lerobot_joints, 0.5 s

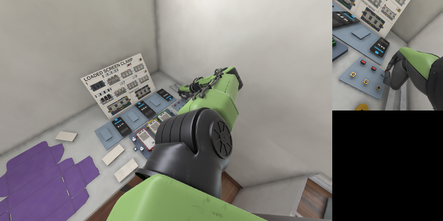R joints -47 70 51 23 89, 203 -715 34, 4 -2 -100, 91 -42 5, 0, tips 17 35 106, 19 55 108, 6 44 65, -10 42 58. Torso joints 773. Base. Head -68 53. Camera 78 -70 721, 23 -56 -79, -93 -37 0
{"j1.pos": -47.2, "j2.pos": 70.4, "j3.pos": 50.6, "j4.pos": 22.9, "j5.pos": 89.2, "grip.pos": 0, "thumb_x.pos": 17.5, "thumb_y.pos": 34.9, "thumb_z.pos": 106.2, "index_x.pos": 19.1, "index_y.pos": 54.6, "index_z.pos": 108.1, "middle_x.pos": 6.3, "middle_y.pos": 44.5, "middle_z.pos": 64.8, "ring_x.pos": -10.0, "ring_y.pos": 42.0, "ring_z.pos": 57.7, "t1.pos": 773.2, "forward.pos": 0.0, "left.pos": 0.0, "turn_left.pos": 0.0, "pan.pos": -68.2, "tilt.pos": 52.6}

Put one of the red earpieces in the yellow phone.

{"j1.pos": -47.1, "j2.pos": 70.2, "j3.pos": 50.7, "j4.pos": 22.7, "j5.pos": 89.0, "grip.pos": 0, "thumb_x.pos": 18.1, "thumb_y.pos": 39.6, "thumb_z.pos": 104.1, "index_x.pos": 19.1, "index_y.pos": 50.9, "index_z.pos": 106.0, "middle_x.pos": 6.3, "middle_y.pos": 44.6, "middle_z.pos": 64.8, "ring_x.pos": -9.9, "ring_y.pos": 41.2, "ring_z.pos": 58.4, "t1.pos": 800.0, "forward.pos": 0.0, "left.pos": 0.0, "turn_left.pos": 0.0, "pan.pos": -68.1, "tilt.pos": 52.6}
